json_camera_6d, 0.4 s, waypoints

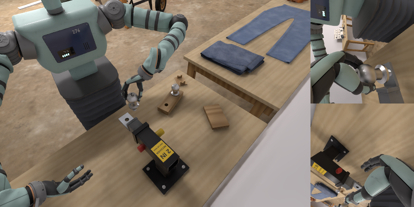R -223 216 530, 74 -54 40, -1 59 81, 70, tips 13 -2 104, 18 80 106, 3 81 105. L -97 -24 720, -8 93 36, 97 16 -19, 41, tips 14 -13 105, 18 -67 105, 4 -66 105. Base. Camera 765, -4 -64 -77
{"right": {"position": [-0.223, 0.216, 0.530], "rotation": [0.671, 0.606, -0.427, -0.015, 0.587, 0.810], "gripper": 0.070, "thumb": [0.013, -0.002, 0.104], "index": [0.018, 0.080, 0.106], "middle": [0.003, 0.081, 0.105]}, "left": {"position": [-0.097, -0.024, 0.720], "rotation": [0.237, -0.336, 0.912, 0.968, 0.162, -0.192], "gripper": 0.041, "thumb": [0.014, -0.013, 0.105], "index": [0.018, -0.067, 0.105], "middle": [0.004, -0.066, 0.105]}, "base": [0.000, 0.000, 0.000]}

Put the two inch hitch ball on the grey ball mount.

{"right": {"position": [-0.224, 0.217, 0.530], "rotation": [0.672, 0.606, -0.427, -0.014, 0.586, 0.810], "gripper": 0.070, "thumb": [0.013, -0.002, 0.104], "index": [0.018, 0.081, 0.105], "middle": [0.003, 0.081, 0.105]}, "left": {"position": [-0.139, 0.014, 0.718], "rotation": [0.291, -0.325, 0.900, 0.949, 0.217, -0.228], "gripper": 0.027, "thumb": [0.013, -0.040, 0.097], "index": [0.017, -0.049, 0.102], "middle": [0.004, -0.056, 0.102]}, "base": [0.000, -0.001, 0.000]}
